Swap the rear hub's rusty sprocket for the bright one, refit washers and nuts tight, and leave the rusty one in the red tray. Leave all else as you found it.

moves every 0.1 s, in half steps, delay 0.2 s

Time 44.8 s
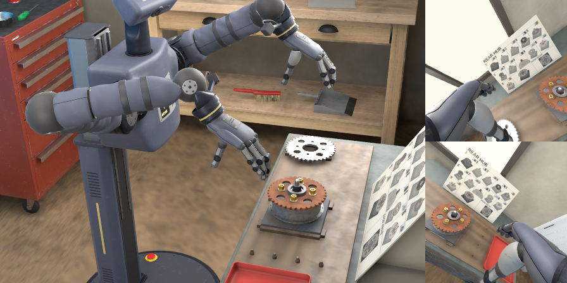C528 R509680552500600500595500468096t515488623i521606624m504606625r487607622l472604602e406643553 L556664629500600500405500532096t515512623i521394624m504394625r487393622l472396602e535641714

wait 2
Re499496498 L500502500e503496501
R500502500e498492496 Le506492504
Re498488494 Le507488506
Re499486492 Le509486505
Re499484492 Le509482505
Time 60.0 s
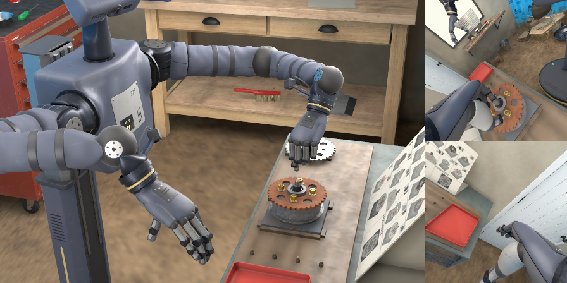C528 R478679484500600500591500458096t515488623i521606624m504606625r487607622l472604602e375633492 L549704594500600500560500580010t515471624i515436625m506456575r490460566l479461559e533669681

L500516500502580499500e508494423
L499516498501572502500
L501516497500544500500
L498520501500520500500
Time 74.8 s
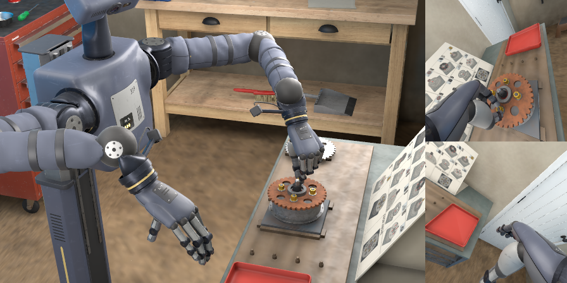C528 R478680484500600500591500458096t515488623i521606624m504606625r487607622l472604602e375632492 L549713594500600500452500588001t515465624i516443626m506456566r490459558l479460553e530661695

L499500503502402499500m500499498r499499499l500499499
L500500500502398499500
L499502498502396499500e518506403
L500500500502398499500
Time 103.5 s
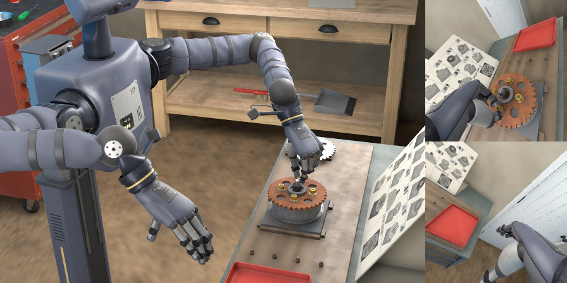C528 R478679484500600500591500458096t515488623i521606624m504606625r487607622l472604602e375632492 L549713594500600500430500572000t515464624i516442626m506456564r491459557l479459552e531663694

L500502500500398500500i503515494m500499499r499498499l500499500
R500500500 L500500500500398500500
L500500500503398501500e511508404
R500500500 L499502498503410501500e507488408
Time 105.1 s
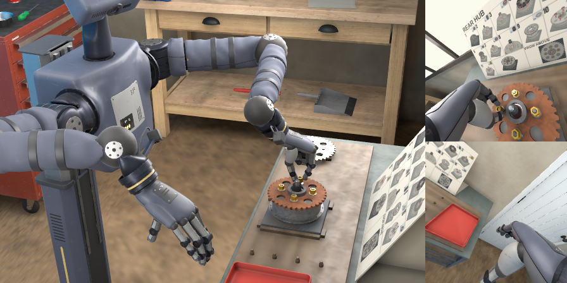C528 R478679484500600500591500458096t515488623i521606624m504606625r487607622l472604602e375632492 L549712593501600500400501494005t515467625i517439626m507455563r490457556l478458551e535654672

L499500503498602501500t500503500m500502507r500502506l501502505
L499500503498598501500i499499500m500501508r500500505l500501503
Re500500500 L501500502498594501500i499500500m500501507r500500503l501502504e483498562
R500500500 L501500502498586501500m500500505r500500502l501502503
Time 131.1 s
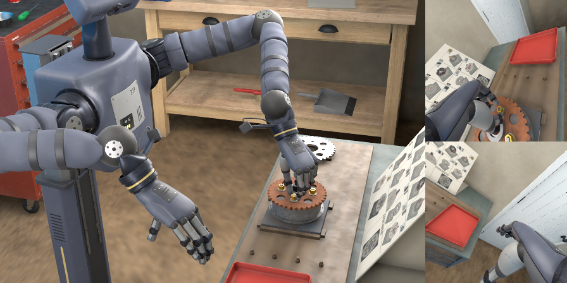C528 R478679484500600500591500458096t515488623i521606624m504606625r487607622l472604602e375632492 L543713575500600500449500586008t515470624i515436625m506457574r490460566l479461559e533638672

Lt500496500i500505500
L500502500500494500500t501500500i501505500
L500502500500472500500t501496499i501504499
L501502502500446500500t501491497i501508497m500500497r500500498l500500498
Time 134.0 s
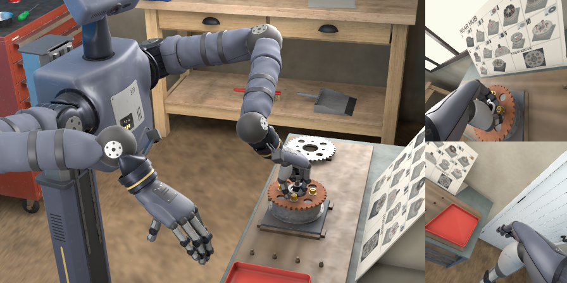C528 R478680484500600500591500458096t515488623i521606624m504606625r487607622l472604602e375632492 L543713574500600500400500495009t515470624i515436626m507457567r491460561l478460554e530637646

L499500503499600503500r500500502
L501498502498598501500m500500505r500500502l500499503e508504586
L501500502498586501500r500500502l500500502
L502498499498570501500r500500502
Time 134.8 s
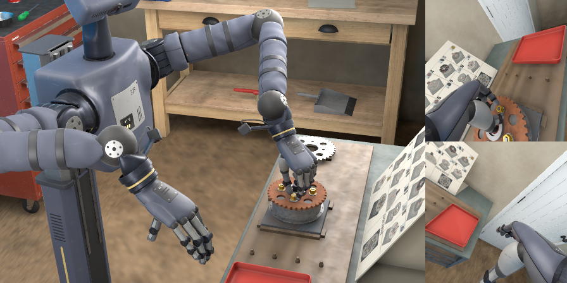C528 R478679484500600500591500458096t515488623i521606624m504606625r487607622l472604602e375632492 L543713575500600500449500586009t515470624i515436626m507457574r491460565l479461559e533637672

hold
hold
L500502500t501495500i501506500
L500506500500498500500
Lt500495500i500507500
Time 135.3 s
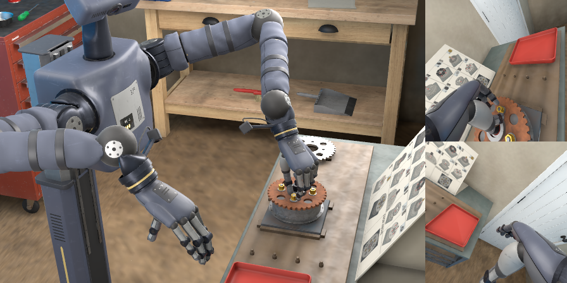C528 R478679484500600500591500458096t515488623i521606624m504606625r487607622l472604602e375632492 L543713575500600500450500586006t515468624i516439626m507457574r491460566l479461559e533638672

L498502501500494500500t500501500i500507500
L498500501500472500500t500496499i500505498
L501502502503448501500t501490497i502510496m500500498r500499498l500500498e499494468
L501502502503422501500t502485495i503515493m500500497r500500497
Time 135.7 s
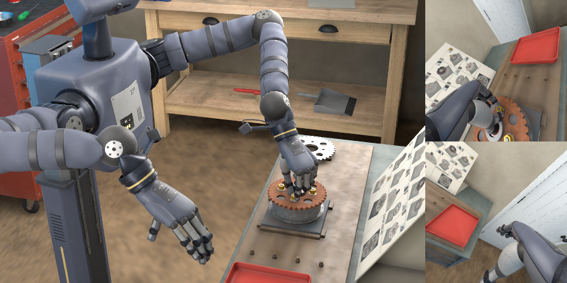C528 R478679484500600500591500458096t515488623i521606624m504606625r487607622l472604602e375632492 L543713574500600500442500581003t515467625i515442627m507457574r491460566l479461559e533638671

L498500501500402500500m500500497l501500497e495492426
L498500501499392498500i502516494m500500497r500500497
L500498500501392497500m500500497r500500497l501499498e486500406
L500500500502392499500t501486496m500500497l500500498
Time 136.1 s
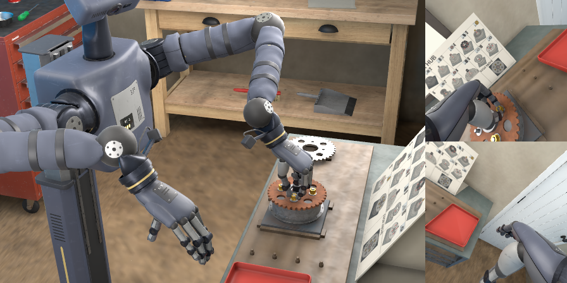C528 R478679484500600500591500458096t515488623i521606624m504606625r487607622l472604602e375632492 L543714575500600499401500517001t515465624i516442626m507457570r491460562l479461556e532637657

L500500500502392499500m500500497r499500497l500500498e479516409
L500500500502392499500
L499500498501396502500t502485495i502514495m500500497r500499497l500499498
L500500500501412502500
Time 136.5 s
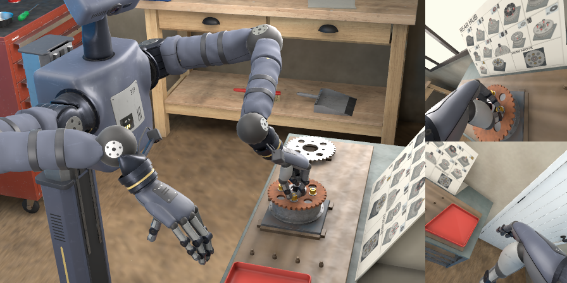C528 R478679484500600500591500458096t515488623i521606624m504606625r487607622l472604602e375632492 L543713575500600500420500440001t514466624i516443626m507456567r490460559l479460554e528641638

L498500501500432500500m500500497r500499498l500499498e485520459
L500500500500462500500
L500500500
Li503515494m500499499r500498499l500499499
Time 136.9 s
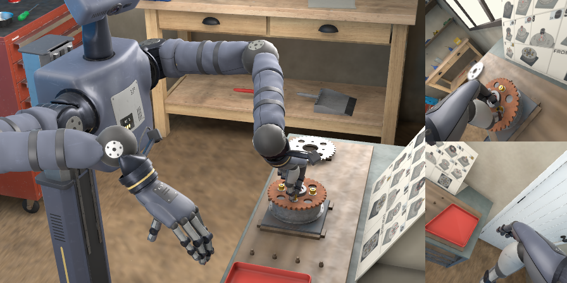C528 R478679484500600500591500458096t515488623i521606624m504606625r487607622l472604602e375632492 L543713575500600500450500413001t514465624i516442626m507456564r490459557l478459552e525646629

L500500500500500500500
Lt502489497i502512496r500499500
L500496500t501496499i500504499r500501500
L500494500500504500500t500501500i499499500m500501501l500501501
L500494500500524500500t500502500i500498500r500501500
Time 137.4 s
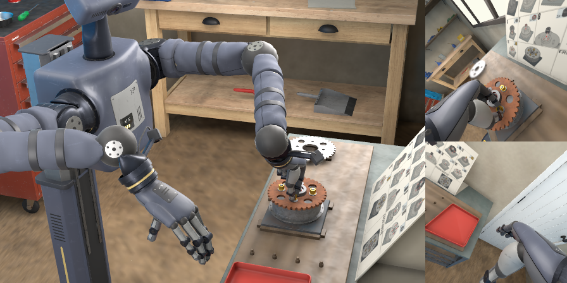C528 R478679484500600500591500458096t515488623i521606624m504606625r487607622l472604602e375632492 L543713575500600500450500413003t515466624i516441626m507455563r490458556l478458551e525646629

L500496500500550500500t500503500i500497500
L501498502500576500500t500504500i500497500
L501500502500592500500i499496499m500499503r500502503l500500502e518468558
L501500502500598500500m500500504r500501506l501501503
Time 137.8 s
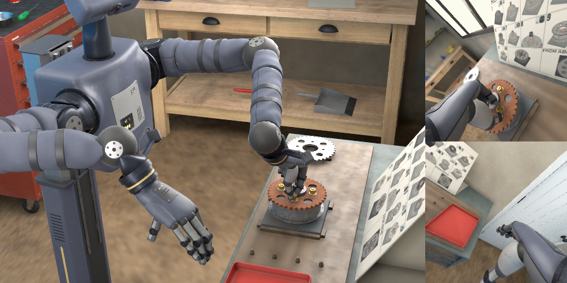C528 R478679484500600500591500458096t515488623i521606624m504606625r487607622l472604602e375632492 L543713574500600500418500442007t514469624i516438626m507456564r490459556l478459552e527643635

L498498501500600500500e518472579
L498500501498602501500m499502505r500500504l501502503
L498500501498600501500l501502503
L501500502500600500500m499501504r500500502e512498590
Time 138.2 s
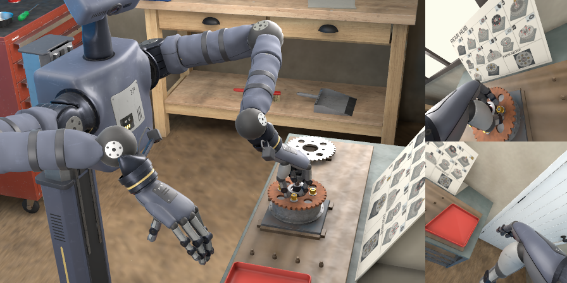C528 R478680484500600500591500458096t515488623i521606624m504606625r487607622l472604602e375632492 L543713574500600500400500505009t514470624i515435625m507457569r491460562l479461555e531637651

L501500502500598500500i500501500m500500502r500500502l500500502
L501498502498586501500m500499502
L502500499498570501500r500500502e501504549
L504500498499550503500l500499501
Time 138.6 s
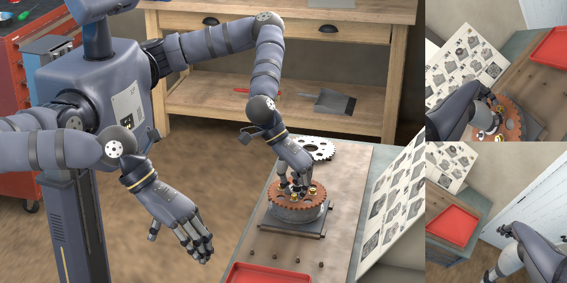C528 R478679484500600500591500458096t515488623i521606624m504606625r487607622l472604602e375632492 L542713575501600501428500570009t514471624i515435625m506458572r491460565l479462558e533638668

L502500499499532503500m500499501
L502500499498516501500m500499501l500500501
hold
hold
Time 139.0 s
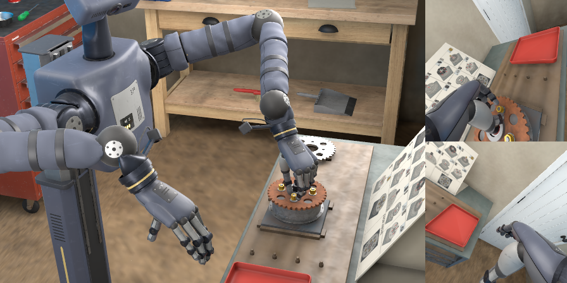C528 R478679484500600500591500458096t515488623i521606624m504606625r487607622l472604602e375632492 L543713575500600500450500586009t514471624i515436625m506457574r491460566l479461559e533638672

hold
L498502501t500495500i500504500
L498506501500498500500
Li501504500
L500502500500494500500t501496500i501504500
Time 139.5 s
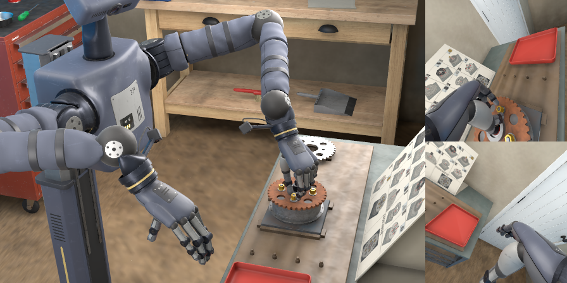C528 R478679484500600500591500458096t515488623i521606624m504606625r487607622l472604602e375632492 L543713575500600500449500586005t514467624i515439625m506456574r491460566l479461559e533639672

L500500500500472500500t501500500i501504500
L500500500501448502500t501498499i500502499e499492472
L500500500503422501500t501492497i501507497m500500498r499499498l500499499
L500500500502402499500t501487496i501511496m500500497r500500497l501500497
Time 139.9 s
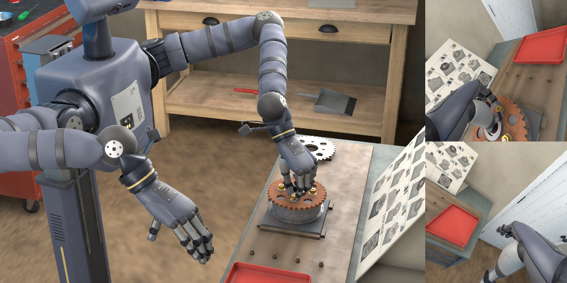C528 R478679485500600500591500458096t515488623i521606624m504606625r487607622l472604602e375632492 L543713575499600500433500574004t515467625i516440626m506456574r491460566l479461559e533638669

L500500500501394497500t501489497i501510497m500500497l501499497e491498408
L500500500501392497500t501489497i501510497m500500497r500500497
L500500500502392499500t502487496i502511496m500500497r500500497l501499498e481506404
L501500502500392500500i502512496m500500497l500500498
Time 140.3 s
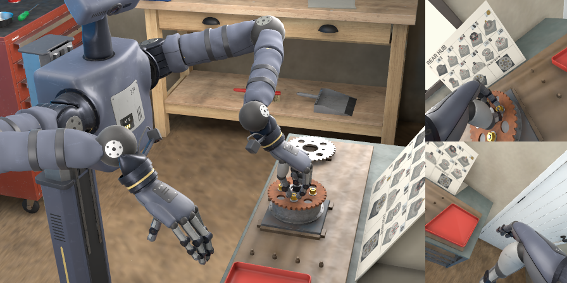C528 R478679484500600500591500458096t515488623i521606624m504606625r487607622l472604602e375632492 L543714575500600500400500497001t514465624i516442625m506456570r490460562l479460556e532638652

L501500502500392500500m500500497r500500497l500500498
L500500500503394501500m500500497l500500498e476528423
L500500500503410501500m500500497r500499497l500499498
L500500500502432499500
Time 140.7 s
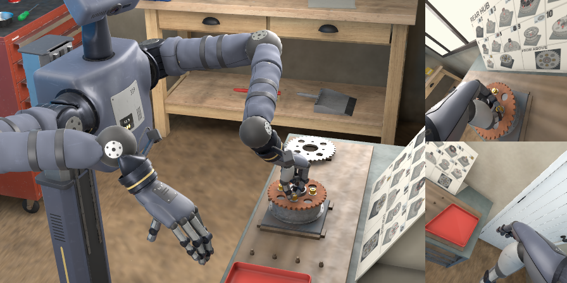C528 R478679484500600500591500458096t515488623i521606624m504606625r487607622l472604602e375632492 L543713575500600500426500433001t515465624i516442625m506456567r491460560l479460554e527643635

L500500500500464500500m500500497l500499498
L500500500500488500500r499499498
hold
hold
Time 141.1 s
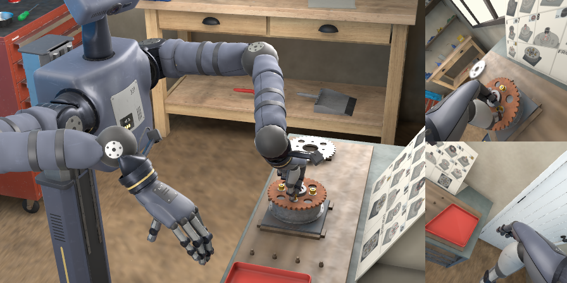C528 R478679484500600500591500458096t515488623i521606624m504606625r487607622l472604602e375632492 L543713575500600500451500413001t514465624i516442625m507456564r490459557l479459552e525647629

L500496500t502490497i502509497m500499499r500499500
L500494500500506500500t500497499i500503499m500499500
L500494500500526500500t500501500i500499500m500500501r500500501
L501496502500550500500t500502500i500498500m500501501r500501500
L501498502498574501500t500503500i500497500e514468544
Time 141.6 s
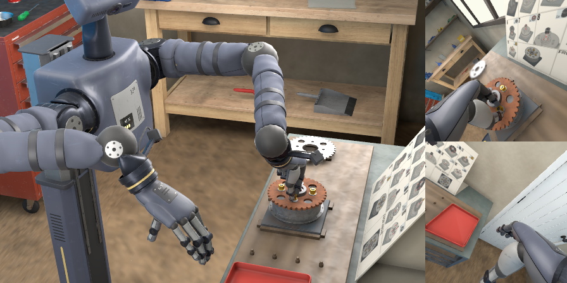C528 R478680484500600500591500458096t515488623i521606624m504606625r487607622l472604602e375632492 L543713575500600501447500415003t514466624i516441625m507455563r490458557l478459551e526646630

L500498500498592501500t500503500
L498498501500600500500l500500501
L499500503500600500500i499498500m500500502r500500502l501502502e520478578
L501500502500600500500m500501507r500500505l500502505
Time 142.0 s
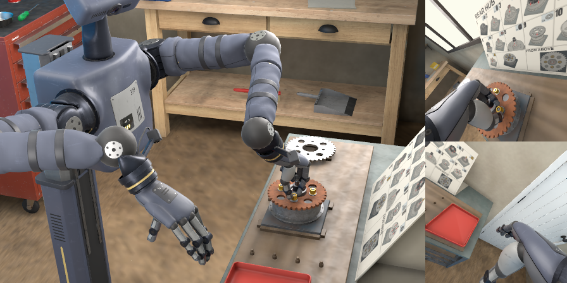C528 R478679484500600500591500458096t515488623i521606624m504606625r487607622l472604602e375632492 L543712574500600500409500459007t514469624i516438625m507456564r490459557l478459551e529640642

L500500500500600500500r500501505l500501504e516492589
L500500500498600501500t501501500m500500504l500500503
L501500502499598503500m500500502r500500502e508504586
L501500502499586503500m499500502r500500502l500500502
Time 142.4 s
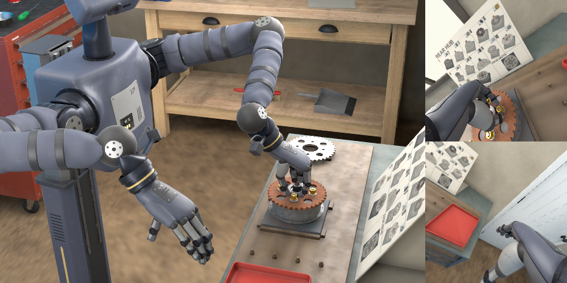C528 R478679484500600500591500458096t515488623i521606624m504606625r487607622l472604602e375632492 L543713574500600501406500533008t514469624i515436625m507457570r490460561l478461556e532638661

L502500499498570501500r500500502
L502500499498550501500m500500502r500500502
L502500499498532501500m500500502r500500502l501500502e499500518
L503500501498516501500m500499502r500500502
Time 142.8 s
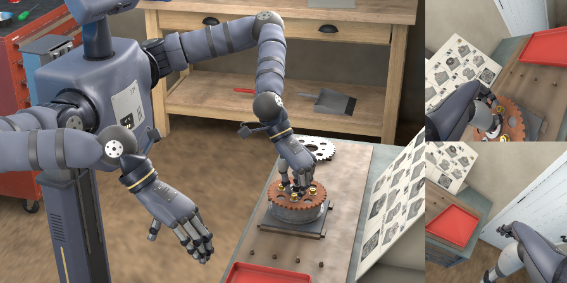C528 R478679485500600500591500458096t515488623i521606624m504606625r487607622l472604602e375632492 L543713575500600501441500581009t515470624i515436625m506457572r490460564l478461558e533639672

hold
hold
hold
L498504501t500496500i501505500
